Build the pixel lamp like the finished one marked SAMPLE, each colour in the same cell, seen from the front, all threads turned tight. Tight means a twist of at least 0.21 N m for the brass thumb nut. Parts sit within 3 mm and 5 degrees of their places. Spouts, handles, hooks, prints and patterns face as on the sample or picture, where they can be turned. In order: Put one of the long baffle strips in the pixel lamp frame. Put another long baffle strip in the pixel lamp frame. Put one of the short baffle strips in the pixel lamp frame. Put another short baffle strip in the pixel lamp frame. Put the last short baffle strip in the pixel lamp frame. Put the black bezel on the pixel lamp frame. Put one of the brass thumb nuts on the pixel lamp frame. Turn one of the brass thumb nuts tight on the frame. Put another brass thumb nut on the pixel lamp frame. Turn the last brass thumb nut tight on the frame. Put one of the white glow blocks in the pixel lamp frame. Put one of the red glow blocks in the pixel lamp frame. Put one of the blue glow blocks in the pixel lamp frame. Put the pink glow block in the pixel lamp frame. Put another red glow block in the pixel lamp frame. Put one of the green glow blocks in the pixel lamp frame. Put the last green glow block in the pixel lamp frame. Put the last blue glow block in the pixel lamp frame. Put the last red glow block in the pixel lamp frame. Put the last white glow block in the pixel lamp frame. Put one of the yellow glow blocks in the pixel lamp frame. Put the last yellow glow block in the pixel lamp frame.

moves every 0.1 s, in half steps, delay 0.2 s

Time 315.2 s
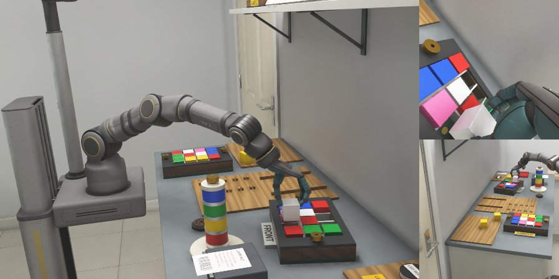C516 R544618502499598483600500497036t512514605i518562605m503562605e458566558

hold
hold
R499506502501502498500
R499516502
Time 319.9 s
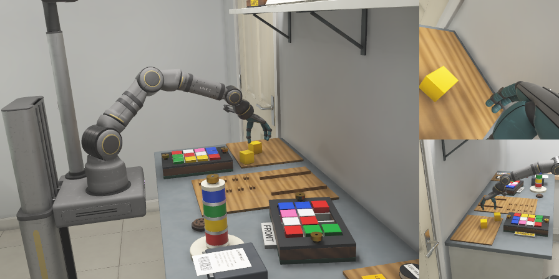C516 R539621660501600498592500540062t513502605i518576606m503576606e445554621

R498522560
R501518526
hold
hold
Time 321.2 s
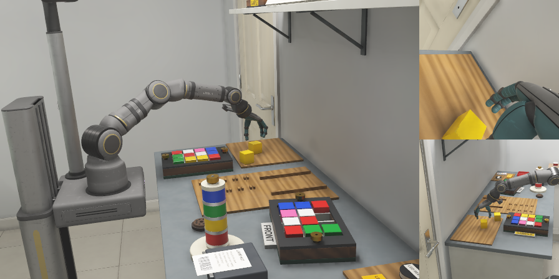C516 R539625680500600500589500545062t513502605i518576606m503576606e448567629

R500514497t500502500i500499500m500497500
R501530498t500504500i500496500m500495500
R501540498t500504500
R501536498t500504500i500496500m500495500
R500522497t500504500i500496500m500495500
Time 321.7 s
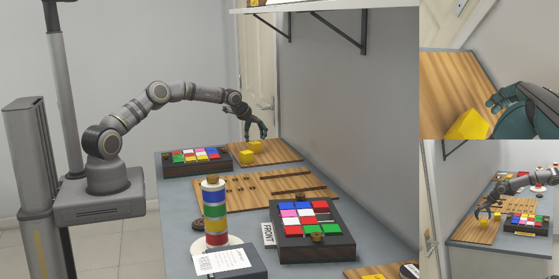C516 R539628680500600500589500545057t513504605i518574606m503573606e448567629

Rt500504500i500496500m500495500
Rt500504500i500496500m500495500
R501498498500498500500t500504500i500496500m500494500
Rt500504500i500495500m500494500
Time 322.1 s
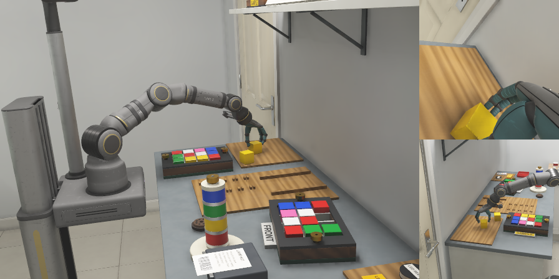C516 R539632680500600500589500545047t513509605i518570606m503567606e449569629

Rt500504500i500495500m500494500
Rt499500500i500495500m500497500
Ri500494500m500500499
Ri500494500
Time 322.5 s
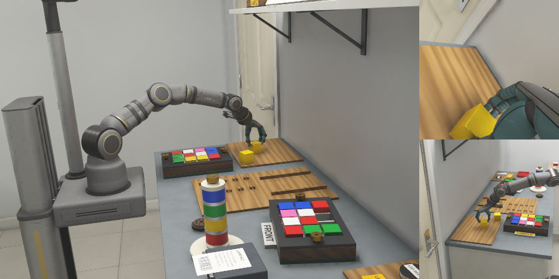C516 R539632680500600500589500546039t513512605i518564606m503562606e449569629

Rt500502500i500498500m500498500
Rt501508499i500497499m500496499
Rt502514498i499494498m500495499
Rt502516498i499492498m500495499
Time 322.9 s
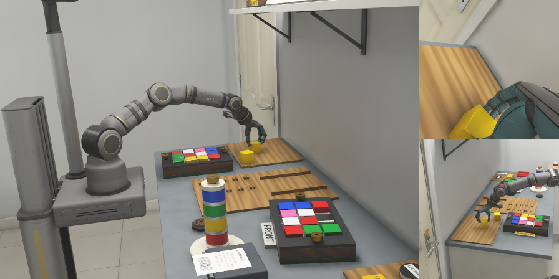C516 R539632680500600500589500546039t512510605i518561606m503562605e449569629

R500496497t501515498i499491498
R500488497t500515498i500490498m500494499
R501478498
R501460498
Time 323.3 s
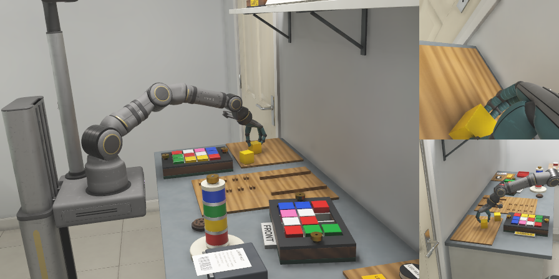C516 R539632680500600500589500546036t513512605i517561605m503561605e449569629

R501446498
R500428497
R500422497
R500430497
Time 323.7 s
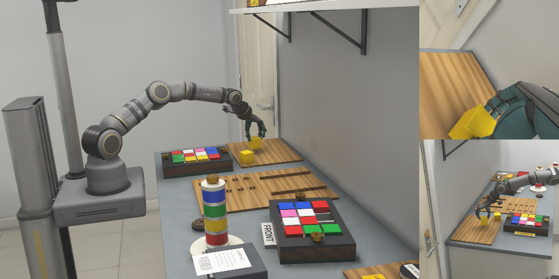C516 R539625680500600500589500546036t513512605i518560605m503561606e449567628

R501446498
R500470497
hold
hold
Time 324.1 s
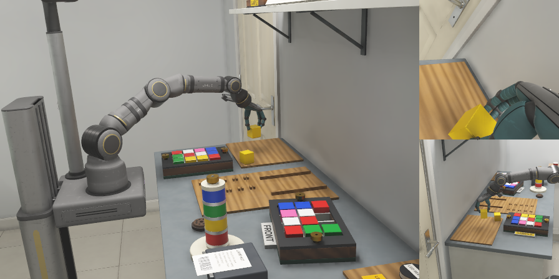C516 R539614680500600500589500546036t513512605i518560605m503561606e448564627

hold
B500499500
R501498498 B500492500
B500479500
B500463499
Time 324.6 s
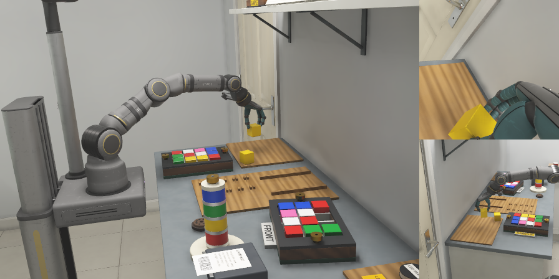C516 R539613680500600500589500546036t513512605i518560605m503561606e448564627

B499450499
B499441498
B499438499
B500439499
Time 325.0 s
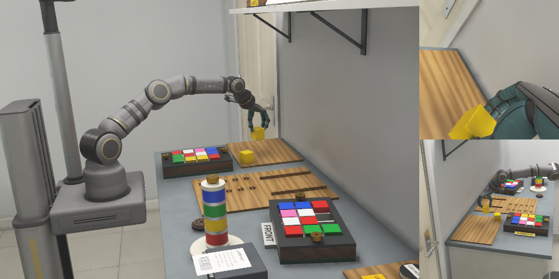C516 R542613664500600500589500546036t513512605i518560605m503561606e451564614

B499445499
B499456499
B499470499
B500486499
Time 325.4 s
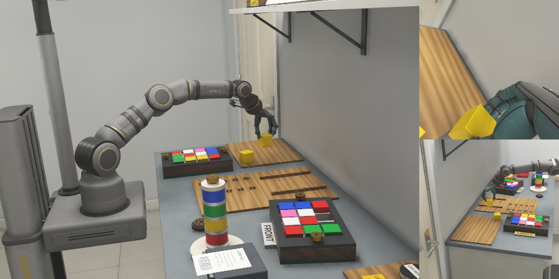C516 R546613640500600500589500545036t513512605i518560605m503561606e454564590

hold
hold
hold
hold
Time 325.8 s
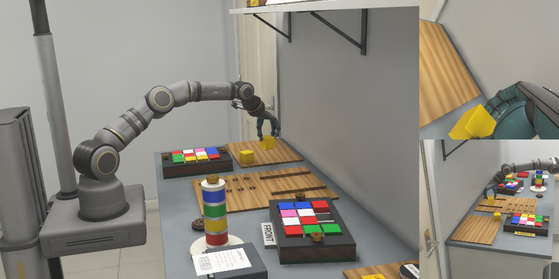C516 R546613634500600500589500545036t513512605i518560605m503561606e456564582

hold
hold
R503498480500502500500
R506498458500504500500
R514498423500508500500
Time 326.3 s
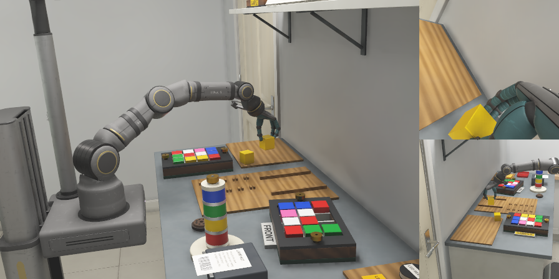C516 R546613635500600500589500545036t513512605i518560605m503561606e456564582

R520498395500512500500
R523498371500516500500m501494498
R526498357500518500500
R526498350500518500500
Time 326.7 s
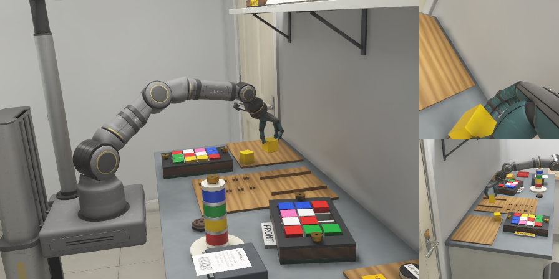C516 R548613624500600500591500541036t513512605i518560605m503561606e454559578

R527498349500518500500
R527498349499518502500
R526498350499518502500
R528498351499518502500
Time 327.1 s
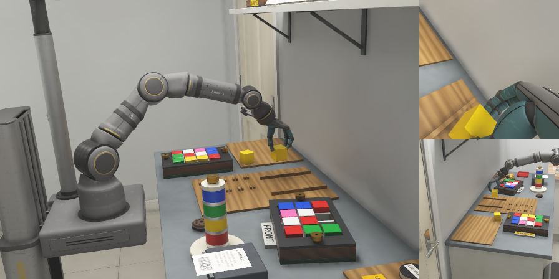C516 R553613598501600500595499531036t513512605i518560605m504560605e454551569

R529498350500518500500e518496456
R529498350500518500500e520502455
R527500349500516500500e524508453
R526500350500516500500
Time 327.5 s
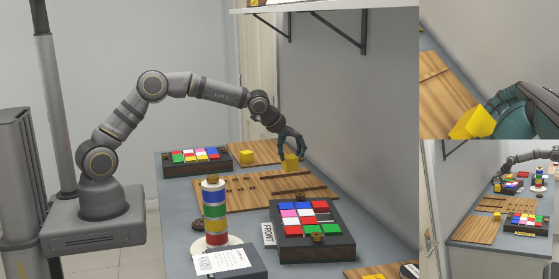C516 R558613572500600500598500521036t513512605i518560605m504560605e457549560

R526498350498518499500
R528500351498518499500
R528498354500518500500
R526504360500516500500
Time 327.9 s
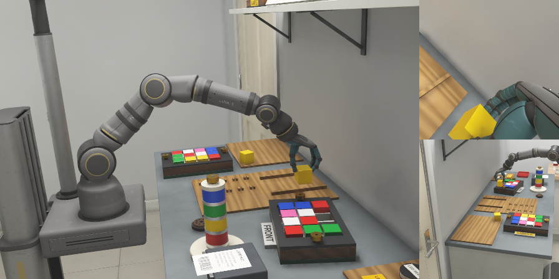C516 R563613545500600500599500510036t513512605i518560605m504560605e461551551

R524508373500516500500
R516518407
R509526444500506500500
R504522478
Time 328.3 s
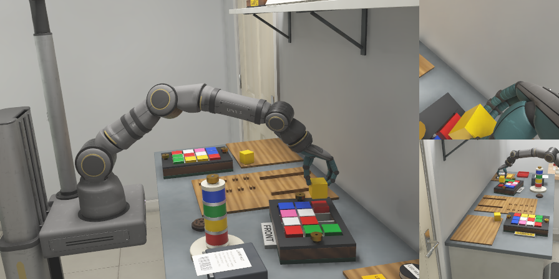C516 R567614520500600500600500500036t513512605i518560605m504560605e467557541

R502512494498502499500
hold
hold
hold
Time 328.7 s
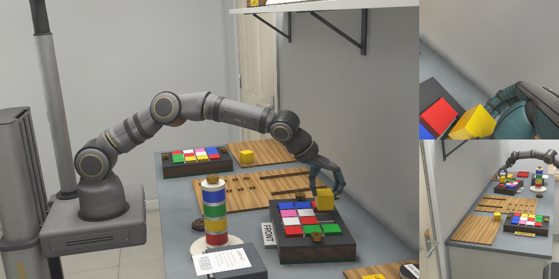C516 R569618513500600500600500497036t513512605i518560605m504560605e469561537

hold
hold
R498498503
hold
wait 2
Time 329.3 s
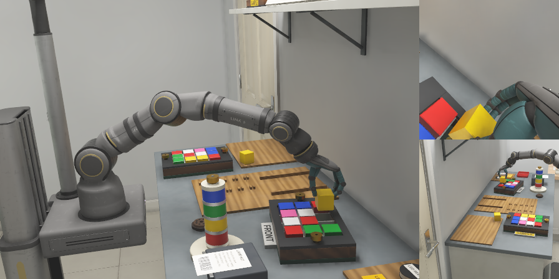C516 R569618513500600500600500497036t513512605i518560605m504560605e469561537

R500500500502500501500
hold
hold
R498504499498498499500
R498510496496496499500
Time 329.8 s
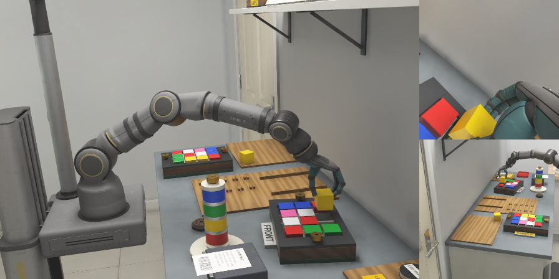C516 R568618513500600500600500497036t513512605i518560605m504560605e469561538

R498520496
R498528496
R498534499
R498536499t502515498i500492499m500493498
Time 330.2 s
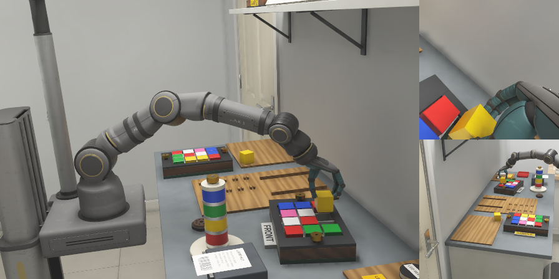C516 R568619513500600498600500498036t513512605i518560605m504560605e469561537

R500536500
R498532499
R500520500
hold
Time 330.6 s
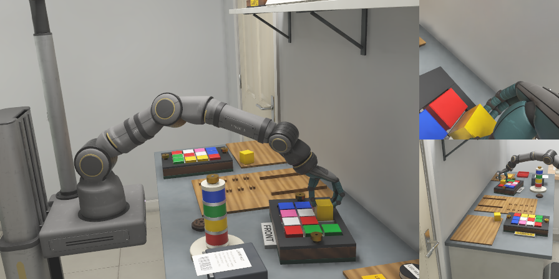C516 R568626513500600498600500498036t514512605i518560606m504560605e470562537

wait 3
Rt500512498i499494498m500495498
Rt500504500i500498500m500498500
R500498500t500499500i500501500m500501500
R500494500t500499500i500501500m500501500
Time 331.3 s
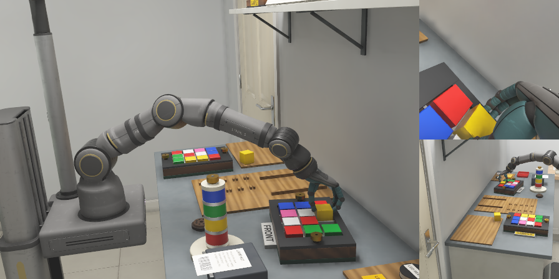C516 R568628513500600498600500498036t514512605i518560606m504560605e471563537

R500480500t500498500i500502500m500502500
R497466508t500498500i500502500m500502500
R487456538500496500500t500495500i500507500m500507500
R478458573500492500500t500491500i500513500m500512500
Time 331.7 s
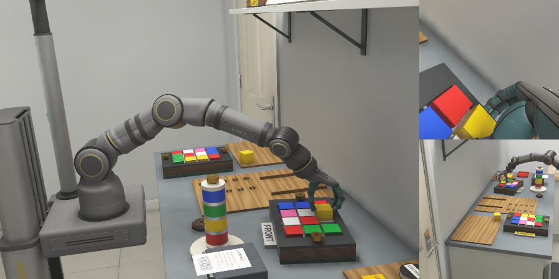C516 R568628513500600498600500498040t514510605i518562606m503562606e470562537

R468470611500488500500t499491500i500513500m500513500e462448559
R463486632500486500500t499496499i500508499
R457496642502486501500
R456500644502486501500t500501500
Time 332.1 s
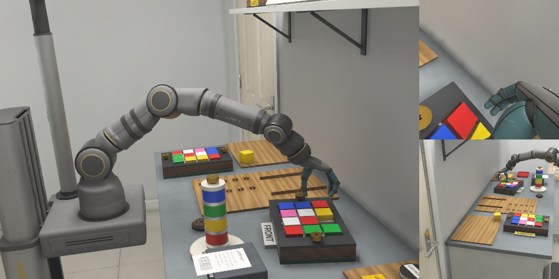C516 R565621523500600498600500502058t513502605i518574606m503573606e466555543

R456502644502486501500
R458502645502484501500
R459502644502484501500
R457502642502484501500
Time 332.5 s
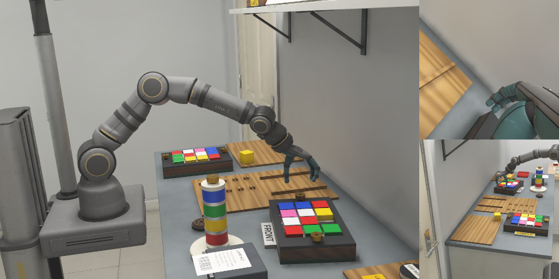C516 R557620549500600499599500511063t513502604i518577605m503577606e458548553

R457502642500486500500
R457500642500486500500
R459500644502486501500e470506560
R459500644502486501500
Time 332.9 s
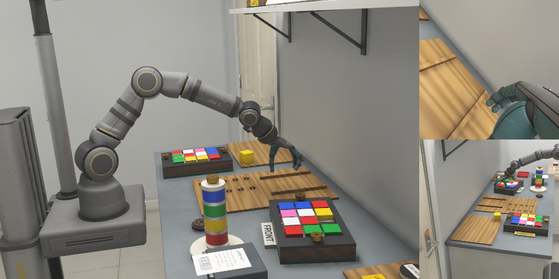C516 R550621575500600499598500520062t513502605i518577605m503577606e452546562

R459502644502484501500
R457502642500484500500
R458502641500484500500
R459500644502486501500
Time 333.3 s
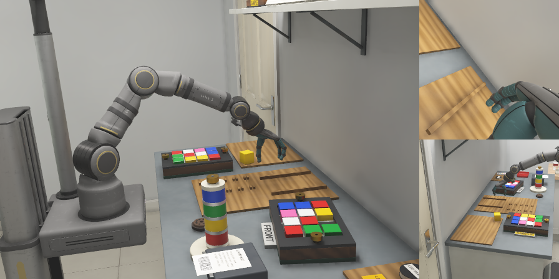C516 R542621601500600499596500529062t513502605i518577605m503577606e447547573

R459500644502486501500
R458502641503486500500
R460504632501486498500
R465506618503488500500
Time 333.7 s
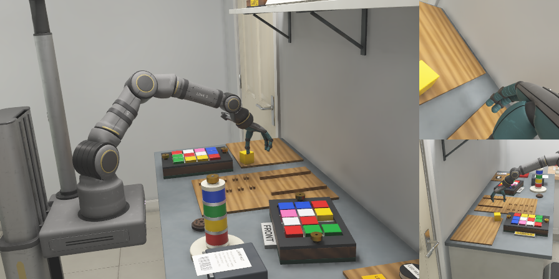C516 R535621627499600499593501538062t513502605i518577605m503577606e444552582

R475514588502490501500
R484522555
R492518524
hold
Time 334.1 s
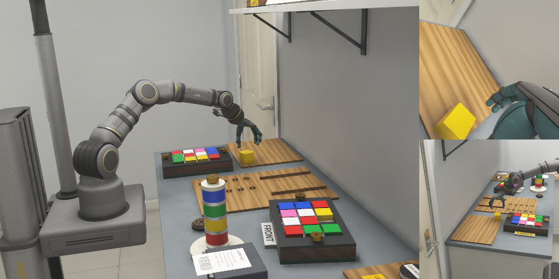C516 R528623648500600500590500545062t513502605i518577605m503577606e443561590

hold
hold
hold
R501500498
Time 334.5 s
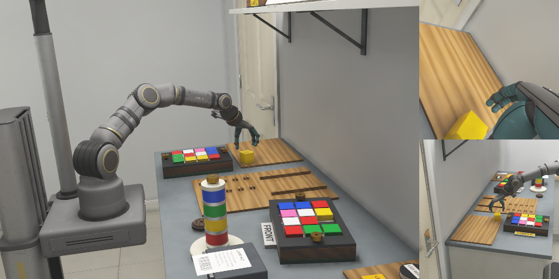C516 R527625652499600500589500546062t513502605i518577605m503577606e444563591

R501502498t500502500i499496500m500498499
R502514497t500504500i499494500m500495499
R504528498t500504500i500494500m500495500
R504536498t500504500i500494500m500495500
R501534498t500504500i500495500m500495500
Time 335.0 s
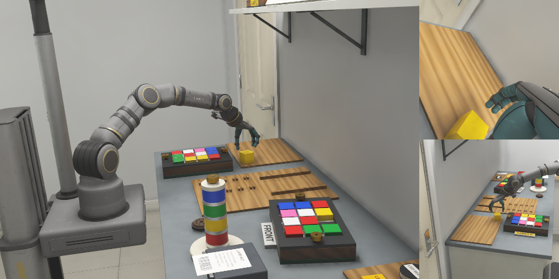C516 R527627652499600500589500546056t513504605i517572605m503574605e444564591

R500522497t499504500i500494500m500495500
Rt499504500i500495500m500495500
Rt500504500i500495500m500495500
Rt500504500i500495500m500495500
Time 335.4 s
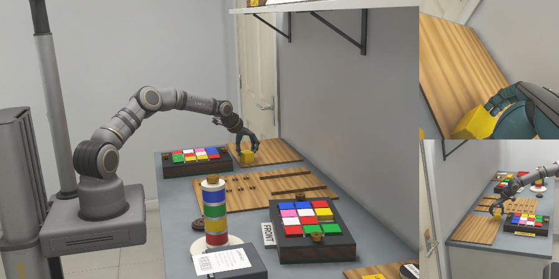C516 R527632652499600500589500546046t513508605i518566605m504568605e445566592

Rt500504500i500496500m500495500
Rt500499500i500501500m500495500
Ri500501500m500495500
Rt500505500i500497500m500499500
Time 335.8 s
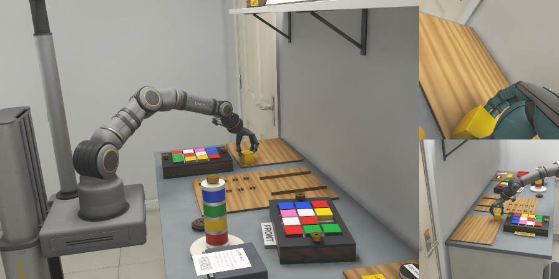C516 R527632652499600500589500546039t513511605i518562605m504562605e444566592

Rt501512498i500493499m500499499
Rt501517498i500491499m500498499
R501500498
Rt500515498i500490498m500494499
hold
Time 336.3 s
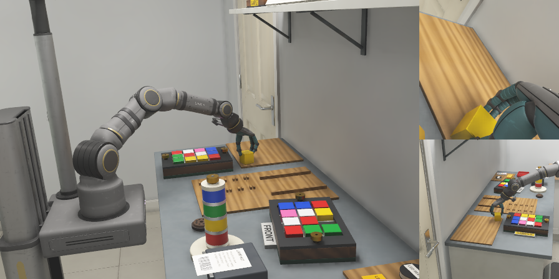C516 R527632652499600500589500546036t513513604i518561605m503562605e444566592

hold
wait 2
R501500496
hold
hold
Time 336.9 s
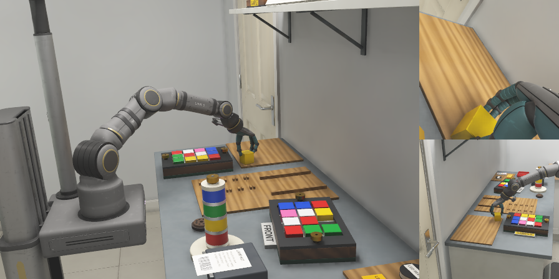C516 R528632652500600500589500546036t513513605i518561605m503562605e445566592

hold
R501488498
R501472498
R502444497
R503422490
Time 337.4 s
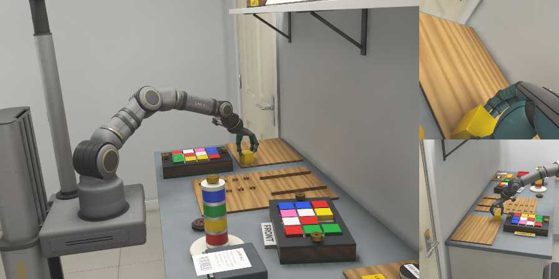C516 R527632652499600500589500546036t512513605i518561605m503562606e445566592

R511410461500504500500
R519414427500506500500e485448469
R529442390500510500500e487442461
R535472369500512500500
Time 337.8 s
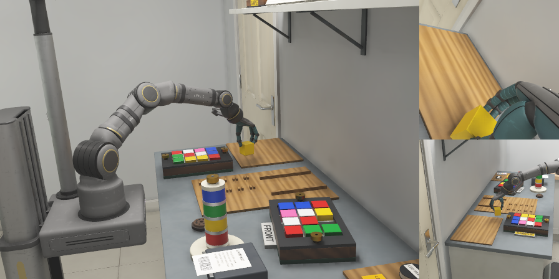C516 R528621650500600500589500545036t512513605i518561605m503562606e444561589

R538492357500514500500
R541498354500514500500
R538500354500514500500
R538500354498514499500t502515498i499490498m500494498
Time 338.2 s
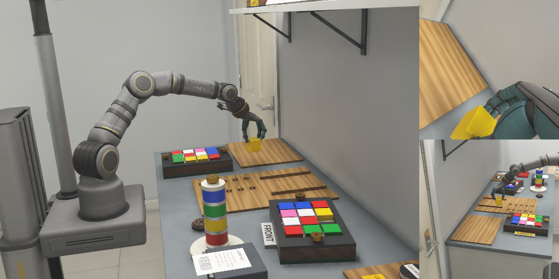C516 R534613629500600501592500539036t512513605i518561605m503562606e442551581

R538500354500514500500
R540498355499514502500
R541498354499514502500
R540498355499514502500
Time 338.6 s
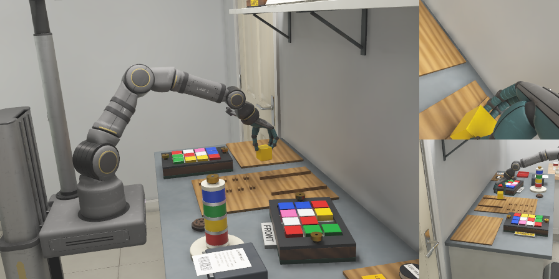C516 R541614603500600501595499531036t513512605i518561605m503561605e444545571

R538498354498514499500
R537498356500514500500e526502457
R538500354498514499500e530508460
R540500355500514500500e535514459
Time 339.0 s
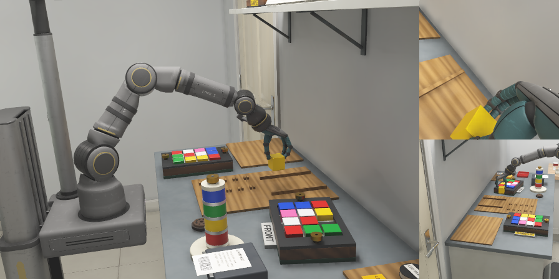C516 R548613577500600500597500523036t513512605i518561605m503561605e448543562

R540498355500514500500
R538498354500514500500
R538498354500514500500
R538500357498514499500
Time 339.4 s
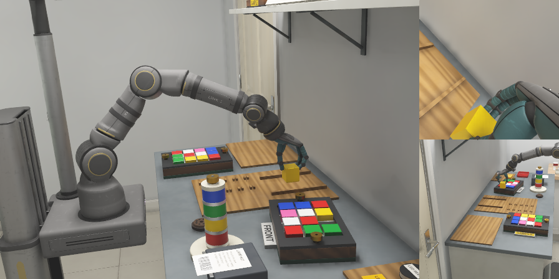C516 R555613551500600500599500514036t513512605i518561605m503561605e454545554

R540500355498516499500
R538500357498514499500
R535502365500514500500t500515497
R532508379501512498500
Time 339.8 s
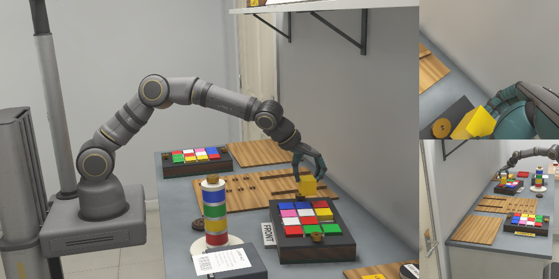C516 R561613526500600500600500505036t513512605i518561605m503561605e462551545

R523520415
R514528448
R505522479498502499500
hold
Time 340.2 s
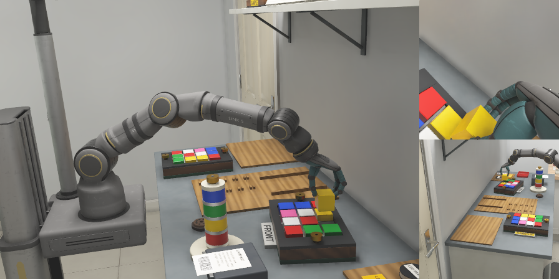C516 R567615504500600500600500498036t513512604i518561605m503561605e469562533

hold
R500498500
hold
hold
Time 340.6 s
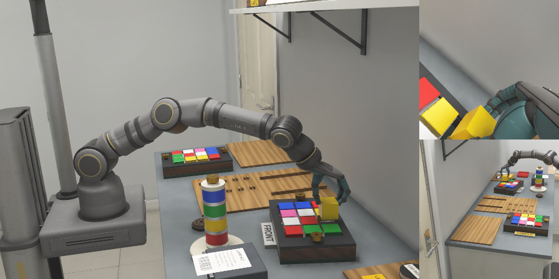C516 R568618501500600500600500497036t513512604i518561605m503561605e470564531

hold
hold
hold
R499498502
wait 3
R497506500503502500500
R496518502
R497532500
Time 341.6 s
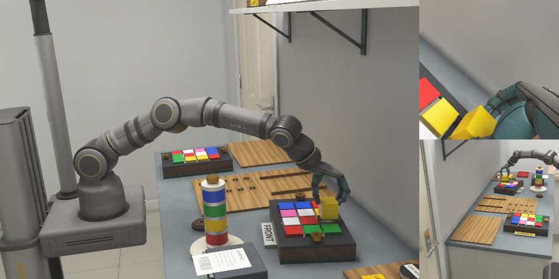C516 R568618501500600500600500497036t513512604i518561605m503561605e470564531

R499542502
R500546500
R500542500
R500526500
